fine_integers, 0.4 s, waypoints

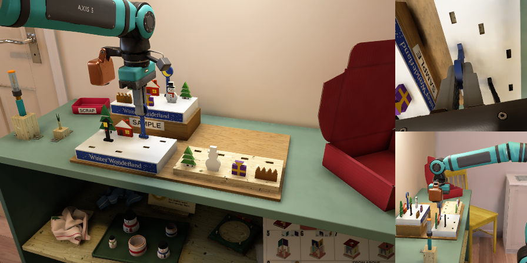R 510 -255 128, 0 0 -100, -91 41 1, 7. Camera -290 -325 454, 89 -9 -45, -10 -99 -1
50976,-25455,12772,17033,-26385,-104,678

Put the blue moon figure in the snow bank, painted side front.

50977,-25474,12243,17029,-26378,-101,8
